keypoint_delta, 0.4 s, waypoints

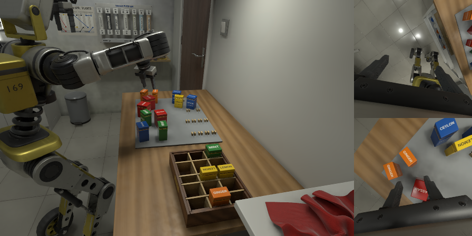R -143 371 1070, 14 94 31, 92 0 -40, 51. L -569 96 1117, 0 100 0, 84 0 -55, 110. Base. Camera 507, 2 47 88, 100 -4 0

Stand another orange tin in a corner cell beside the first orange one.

R465516563487499497493500513 L499500500501499501501500501 B500500500
